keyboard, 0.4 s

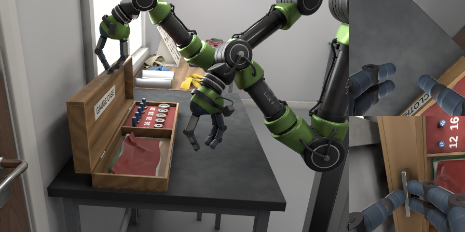R -194 211 953, -17 99 1, 98 17 -6, 1, tips 0 -10 145, 12 8 146, -12 8 146. L 87 357 721, 0 100 0, -85 0 -52, 27, tips 0 22 145, 12 -21 146, -12 -21 147. Base. Camera 464, 1 36 93, 100 -3 0

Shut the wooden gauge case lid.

R> d29 f1 s2 j5 x1
